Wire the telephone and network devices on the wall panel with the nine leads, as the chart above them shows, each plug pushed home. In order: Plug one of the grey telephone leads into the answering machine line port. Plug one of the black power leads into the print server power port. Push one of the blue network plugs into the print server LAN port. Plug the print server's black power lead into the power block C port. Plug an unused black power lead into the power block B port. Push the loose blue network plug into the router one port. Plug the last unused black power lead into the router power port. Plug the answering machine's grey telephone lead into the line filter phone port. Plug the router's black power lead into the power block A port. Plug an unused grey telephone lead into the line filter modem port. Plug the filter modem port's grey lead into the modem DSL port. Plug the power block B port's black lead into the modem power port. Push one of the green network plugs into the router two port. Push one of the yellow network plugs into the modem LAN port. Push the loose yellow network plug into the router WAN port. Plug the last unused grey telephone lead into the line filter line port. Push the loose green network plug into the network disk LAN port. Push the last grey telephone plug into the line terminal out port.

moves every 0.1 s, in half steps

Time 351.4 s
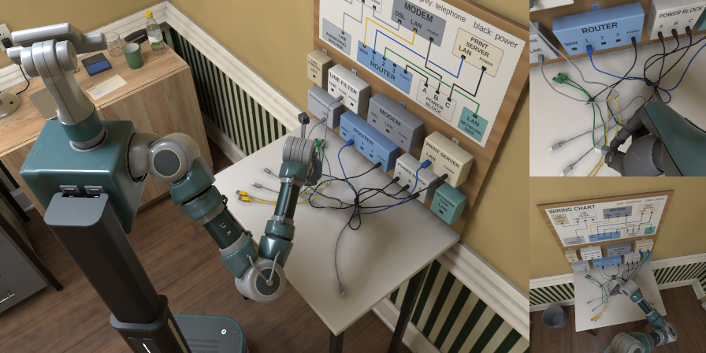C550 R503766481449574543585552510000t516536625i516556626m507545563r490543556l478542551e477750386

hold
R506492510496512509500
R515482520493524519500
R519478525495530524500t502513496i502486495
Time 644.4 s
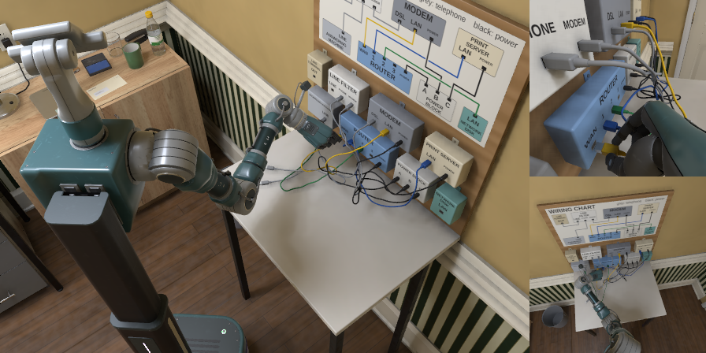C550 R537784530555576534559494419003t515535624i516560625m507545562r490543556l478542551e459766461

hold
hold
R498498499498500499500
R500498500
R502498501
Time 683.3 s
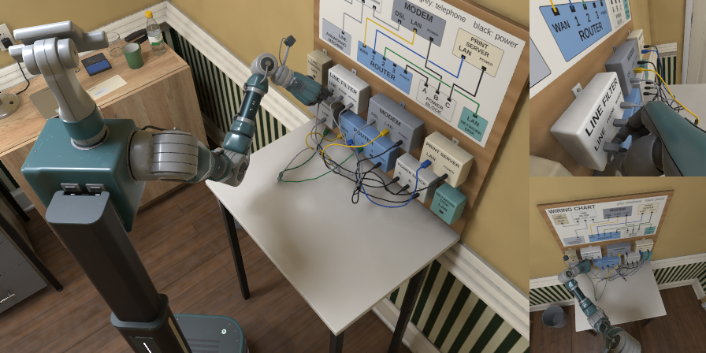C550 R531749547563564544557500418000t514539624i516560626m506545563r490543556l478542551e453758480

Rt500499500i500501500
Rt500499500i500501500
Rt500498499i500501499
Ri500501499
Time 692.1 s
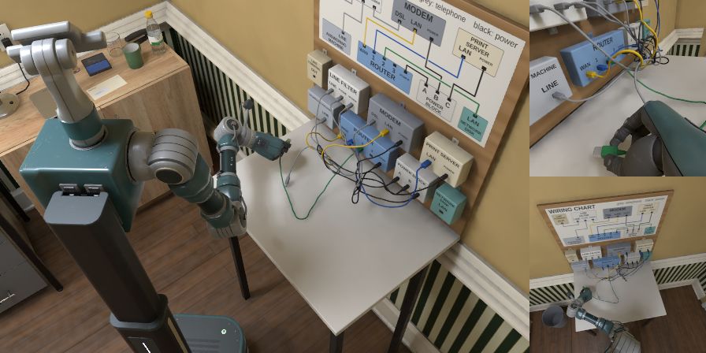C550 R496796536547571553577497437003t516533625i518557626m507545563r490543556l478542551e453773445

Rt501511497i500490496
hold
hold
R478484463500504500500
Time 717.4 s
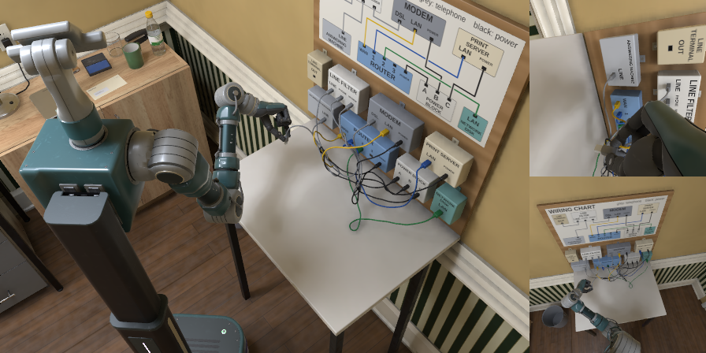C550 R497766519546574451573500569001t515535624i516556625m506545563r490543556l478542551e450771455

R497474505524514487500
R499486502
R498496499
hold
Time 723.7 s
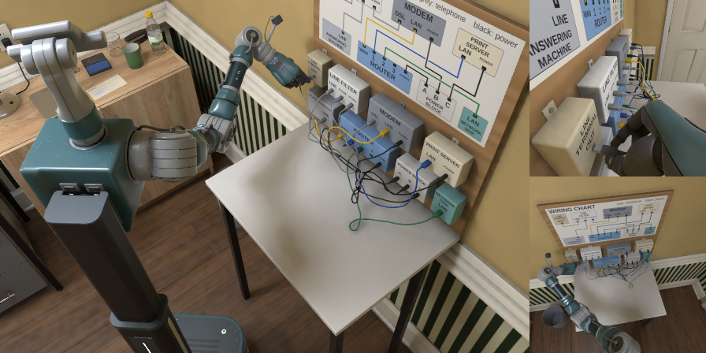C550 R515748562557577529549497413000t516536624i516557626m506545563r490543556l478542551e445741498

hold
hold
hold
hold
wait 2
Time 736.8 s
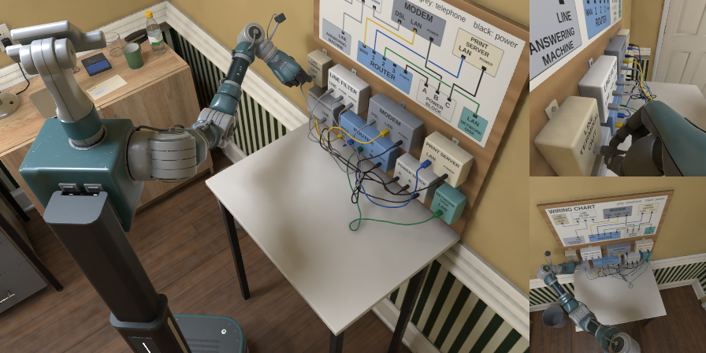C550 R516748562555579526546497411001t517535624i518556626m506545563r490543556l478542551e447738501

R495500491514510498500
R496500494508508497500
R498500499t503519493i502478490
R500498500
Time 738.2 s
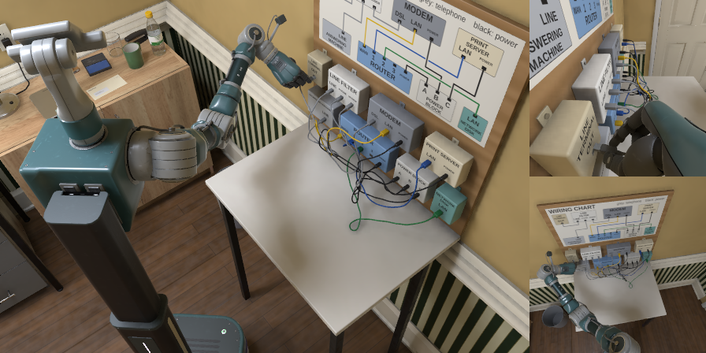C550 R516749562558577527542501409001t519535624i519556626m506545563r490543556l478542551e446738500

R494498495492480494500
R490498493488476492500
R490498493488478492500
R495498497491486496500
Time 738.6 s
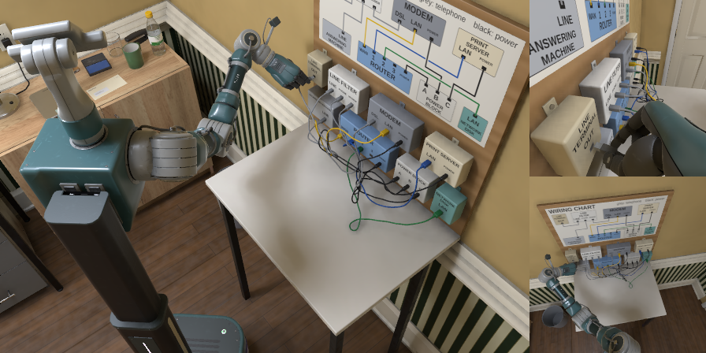C550 R515748561557577530553493415001t519535624i516556625m506545563r490543556l478542551e445744496

R500498500
hold
Rt501519493i504479491
hold
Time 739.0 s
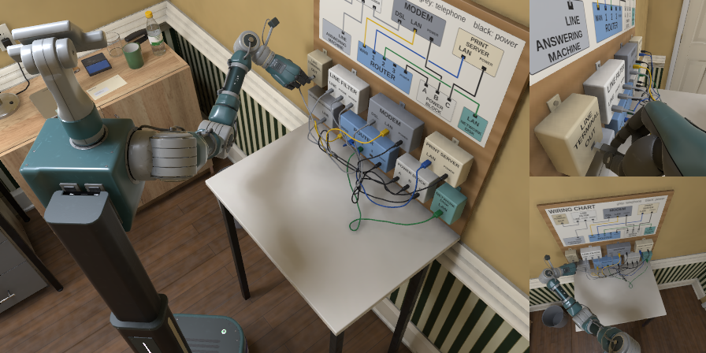C550 R515748562556577530556490418001t519535624i516556625m506545563r490543556l478542551e445744496

hold
hold
R498498499495494497500
R500498500488488497500t500519493i504478490
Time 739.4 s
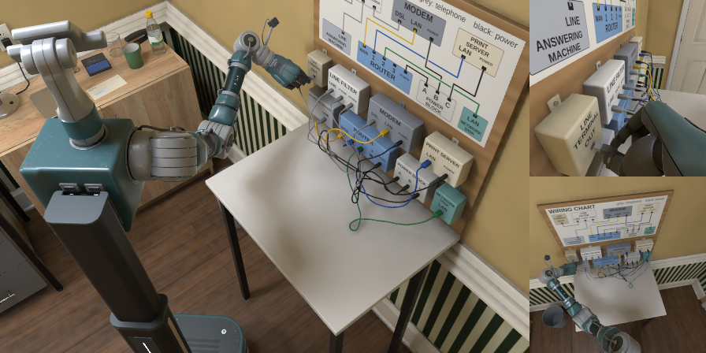C550 R515748562556577530557490418001t519535624i516556626m506545563r490543556l478542551e445745496

R501498498490490498500
R501498498
hold
hold
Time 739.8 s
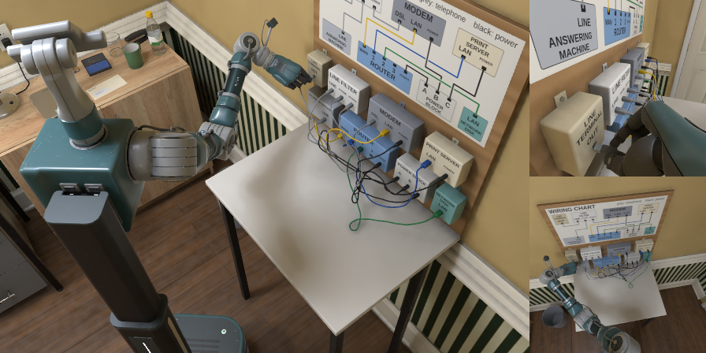C550 R516748562556578528561485422001t517535624i517556626m506545563r490543556l478542551e446745495

hold
R500496496
R501494494
hold
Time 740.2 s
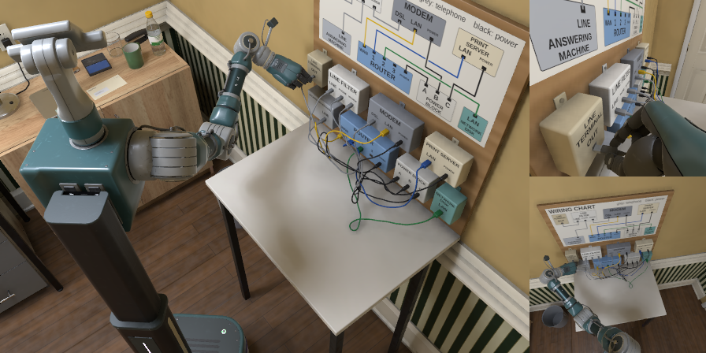C550 R516748562556578528561485422001t516535624i517556626m506545563r490543556l478542551e446745495

hold
hold
R496498500505508503500
R493498501511518505500
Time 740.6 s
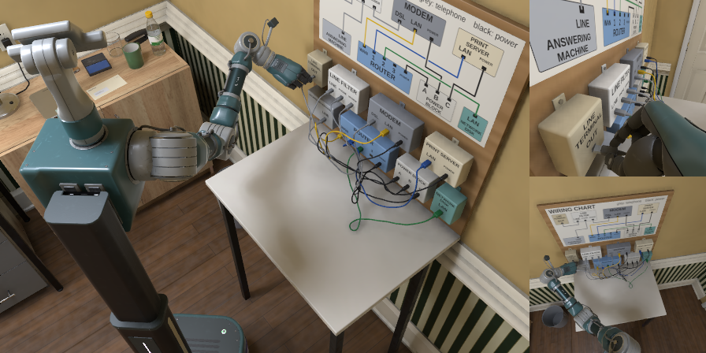C550 R516748561556578528561485422001t516535624i517556626m506545563r490543556l478542551e446745495

R493498501514522509500
R493500501512522508500
R496500500507514503500
R496498498
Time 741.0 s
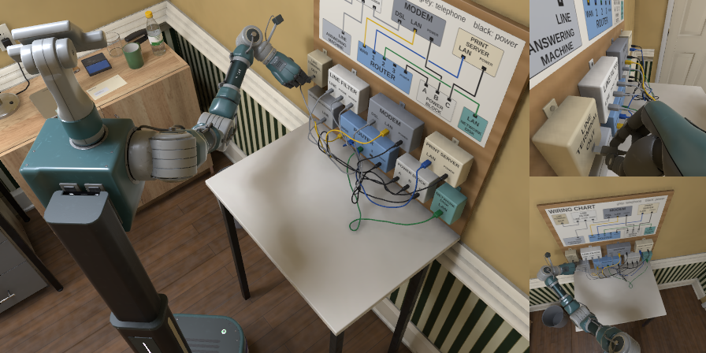C550 R516748562556578527549495413001t515535624i517556626m506545563r490543556l478542551e446740499

hold
hold
R498496495
R501496494
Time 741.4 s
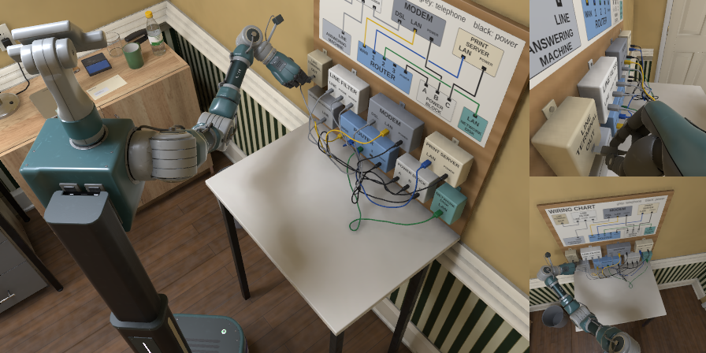C550 R516748562556578527548495412000t515535624i517556626m506545563r490543556l478542551e446740499

R503498495
Rt505519493
hold
hold
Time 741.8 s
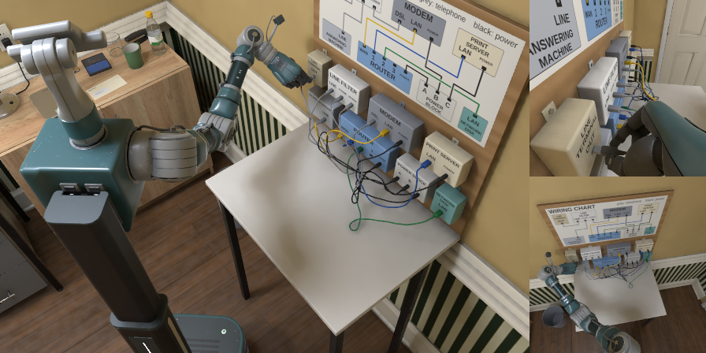C550 R516748562556578527548495412001t516535624i517556626m506545563r490543556l478542551e446740499

hold
R498498499
R497498501
hold
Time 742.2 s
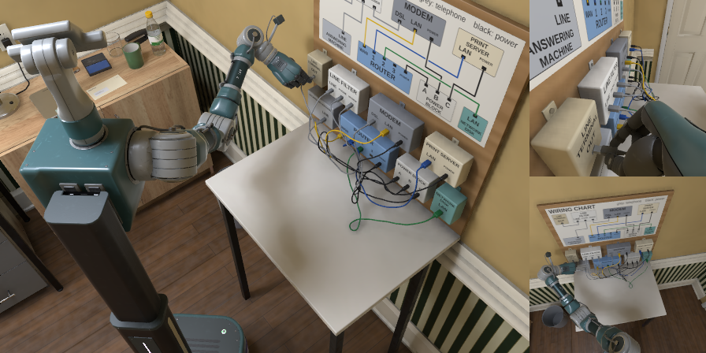C550 R516748562556578527548495412001t516535624i517556626m506545563r490543556l478542551e446740499

R498496499
hold
hold
hold
R496500498
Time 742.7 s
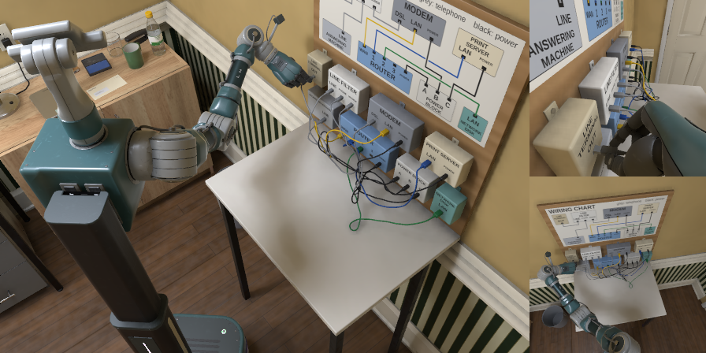C550 R516748562556578527548495412001t516535624i517556626m506545563r490543556l478542551e446740499

hold
R498500499
hold
R501498498
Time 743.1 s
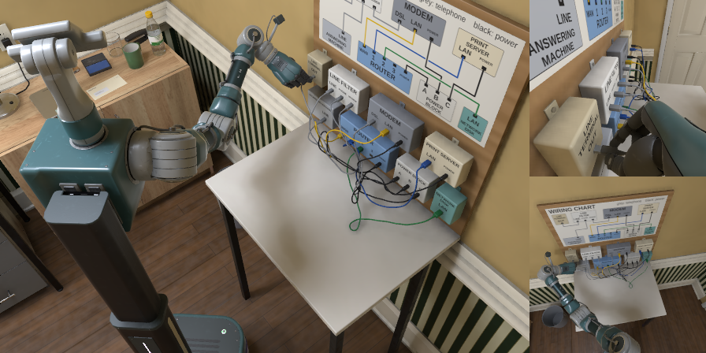C550 R516748562556578527548495412001t516535624i517556626m506545563r490543556l478542551e446740499

R503498499
hold
R500498500
hold
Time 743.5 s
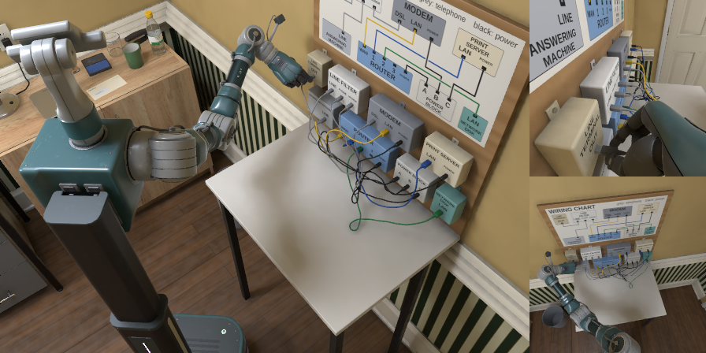C550 R517748563556578527548495412001t516535624i517556626m506545563r490543556l478542551e446739500

hold
R502498501
R504498502
hold
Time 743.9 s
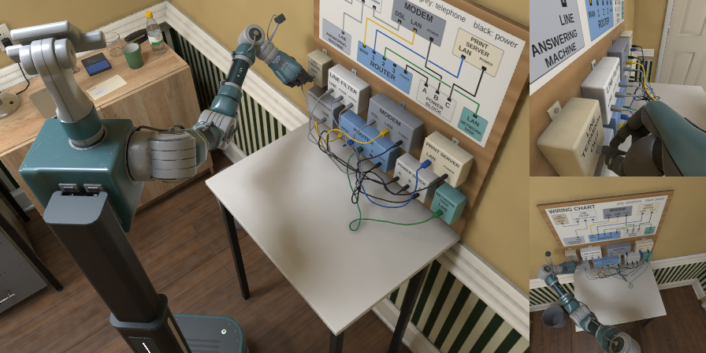C550 R517748563556578527548495412000t515535624i517556626m506545563r490543556l478542551e447739500

hold
R504500502
hold
R504500502
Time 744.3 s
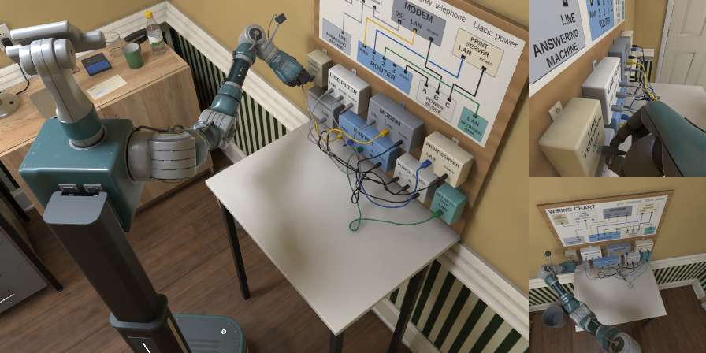C550 R518748563556578526548495412000t515535624i517556626m506545563r490543556l478542551e447738500

hold
R502498501502500501500
hold
Rt507522491i504474487
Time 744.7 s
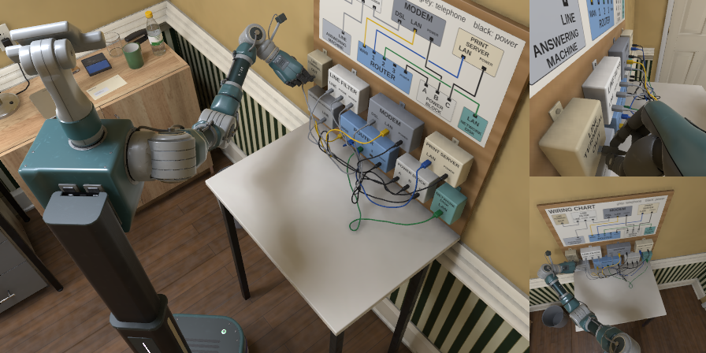C550 R518748563556579527548496412000t515535624i517556626m506545563r490543556l478542551e447738500

R502502501t508529487i506468482
R503502504t507530486
R506500507t507530486
R507500508
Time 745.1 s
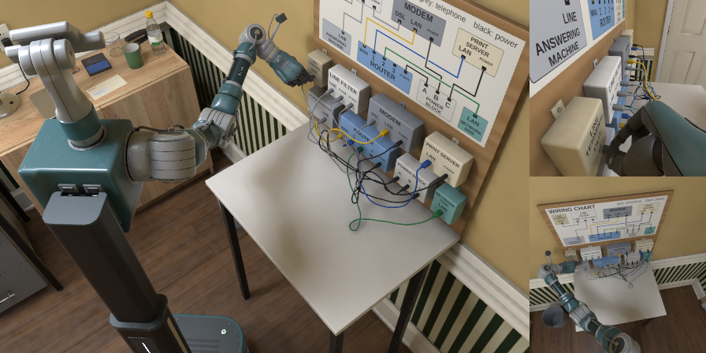C550 R518748564556579527548496412000t515536624i516556625m506545563r490543556l478542551e447737501

hold
hold
hold
R509500504
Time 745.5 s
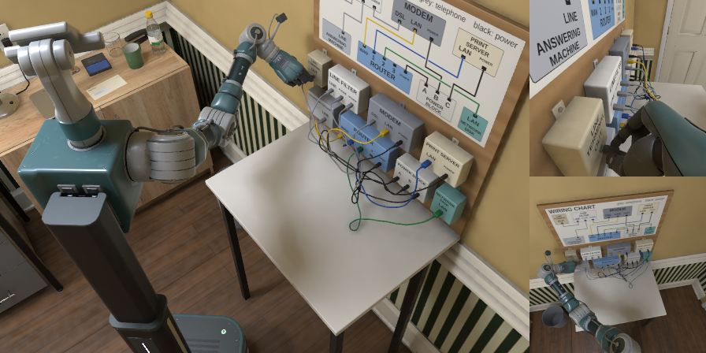C550 R518748564556579526548496412000t515536623i516556626m506545563r490543556l478542551e448737501

R513500506
hold
hold
R504502502
hold
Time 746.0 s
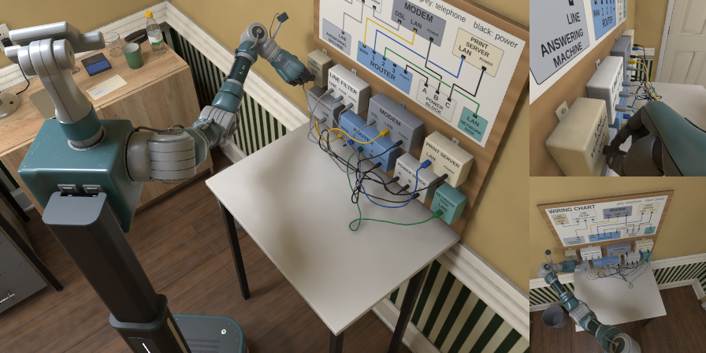C550 R519748564556579527548496412000t515536623i516556626m506545563r490543556l478542551e448736501

R504502502
R498502499
R494500495
R492500494
R492500494
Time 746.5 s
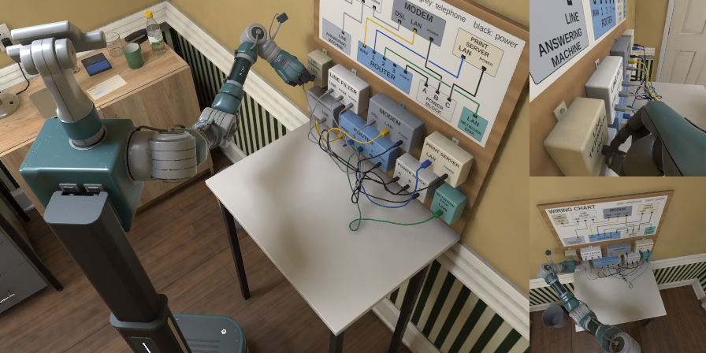C550 R519748564556578527548496412000t516536624i516556625m506545563r490543556l478542551e448737501

hold
R494498495
hold
hold
Rt503516495i503482493
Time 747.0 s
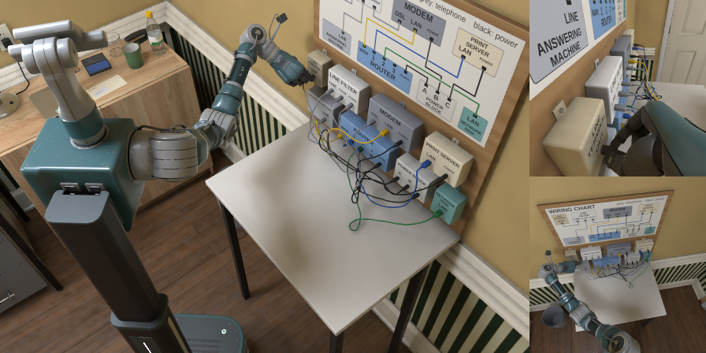C550 R518748564556578527548496413000t517535624i516556625m506545563r490543556l478542551e447738500

Rt499500500i500499500
Rt500499500i500501500
Rt500499500i500502500
Rt500499499i500501499
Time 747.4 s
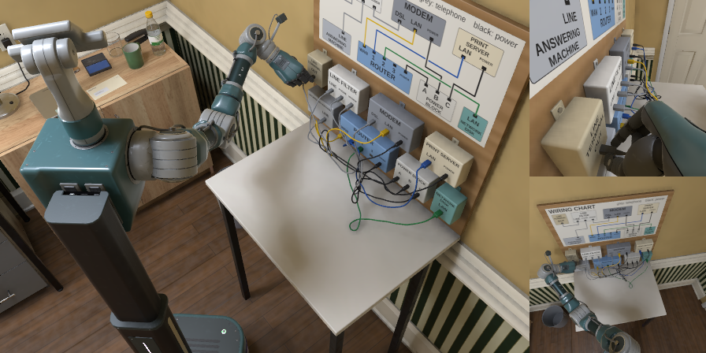C550 R518748564556578527548496412004t517533624i516559626m506545563r490543556l478542551e447738500

Rt500498499i500502499
Rt499495500i499506499m500498503r500498504l500499503
Rt499496501i499507500m500499503
Rt499498501i499505500m500499508r500498507l501498506
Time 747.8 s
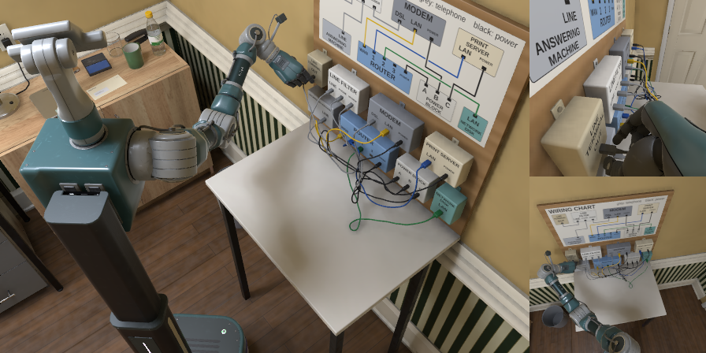C550 R518748564556578527548496412010t516529624i515565625m507544566r490542559l478541553e447738500

Ri500501500m500501505r500500504l500499504
R490492493m500500503r500500504l500500503
R479482488t499500500m500500502l500500502
R464472478i500499500m500500502r500500502
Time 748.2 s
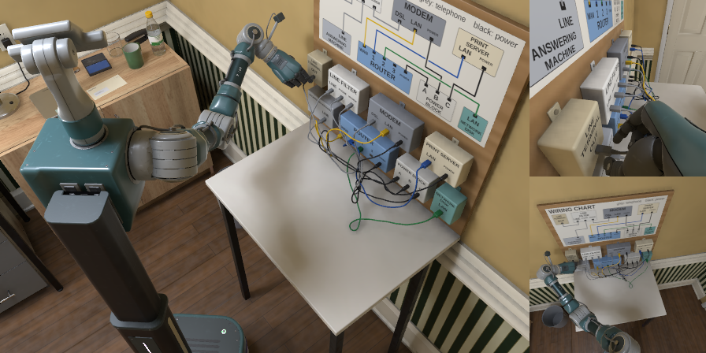C550 R515746562556578527548496412010t515529624i515565625m507544570r490541564l478540558e446739500

R450464470r500500502
R438460462t500493500i500506500m500500502l501500501
R431462454t500490500i500509500m500500502r500499501e477526483
R424466451r500499501l500500501e469526481
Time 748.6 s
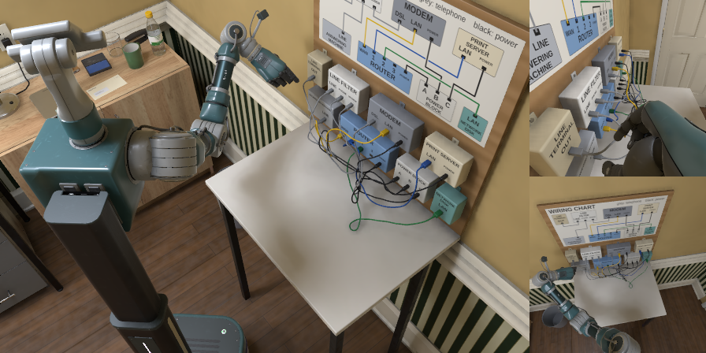C550 R503739554556578528548496413020t515522624i515571625m507544573r490541565l479540559e440744497

R423470448m499500502e443522484
R418474448e421516485
R416476447m500500501e415510482
R425482449e423508479
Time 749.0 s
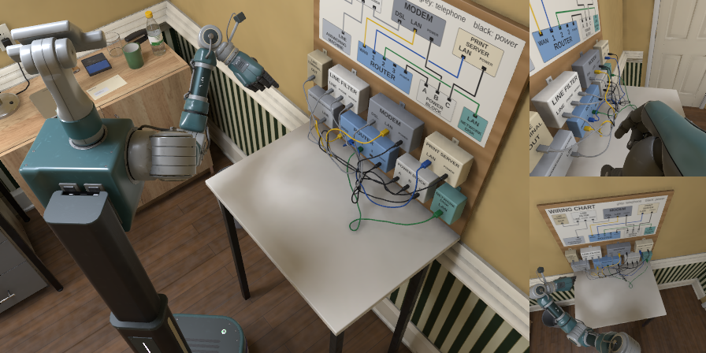C550 R486733544556578528549497413024t515519624i515574625m506544574r490540566l478539559e426748493

R436490452e433508477
R460504468
R488518488
R506522501e511510494
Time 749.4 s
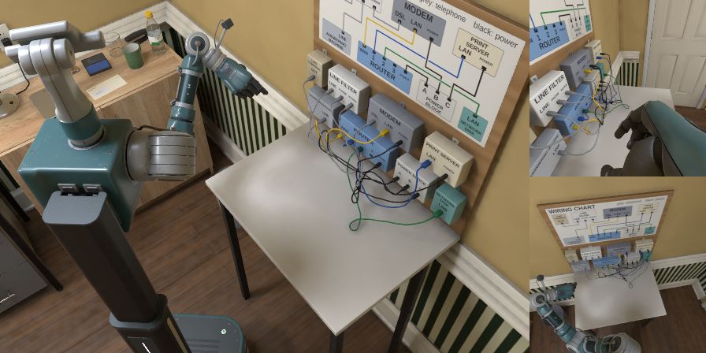C550 R480735539556578527548496412025t515519624i515574625m506544574r490540566l478539559e417750488

R505514503498500499500
R500502500
hold
hold
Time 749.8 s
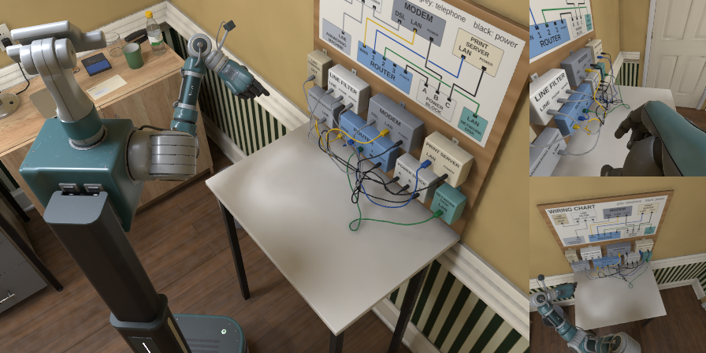C550 R481736539556578527548495413025t515519624i515574625m506544574r490540566l478539559e418751488

hold
hold
hold
hold
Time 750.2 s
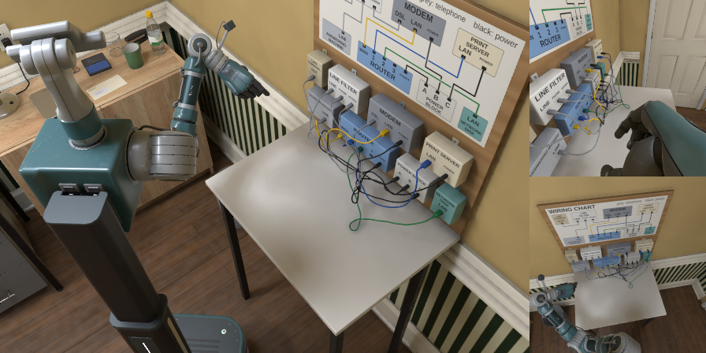C550 R481736539556578527548496413025t515519624i515574625m506544574r490540566l478539559e418751488

hold
hold
hold
hold
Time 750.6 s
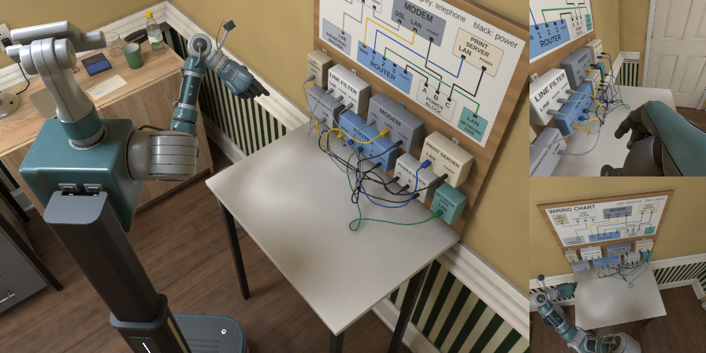C550 R481736539556578527548496413025t515519624i515574625m506544574r490540566l478539559e418751488

done
